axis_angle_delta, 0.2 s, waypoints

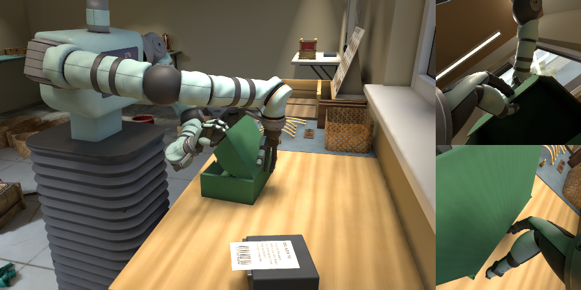R 560 -34 884, -9 -50 -86, 7 86 -50, 81, tips 13 -10 103, 18 78 107, 4 90 105. L 440 -19 953, 99 -17 0, 0 1 -100, 21, tips 12 -24 104, 19 -56 106, 7 -60 107. Base. Camera 761 -897 1279, -34 87 -35, 93 35 -2

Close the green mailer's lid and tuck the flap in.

right position: -0.3 0.3 0.3; rotation: -0.83 0.00 -0.55 8.9; gripper: 8.0; thumb: -0.1 0.0 0.0; index: 0.2 0.0 0.0; middle: 0.0 0.0 0.0
left position: 0.2 0.1 -0.2; rotation: -0.02 0.99 0.17 1.1; gripper: 3.7; thumb: 0.0 0.9 0.0; index: -0.1 -1.0 -0.4; middle: -0.2 -0.3 -0.2
base: 0.0 0.0 0.0
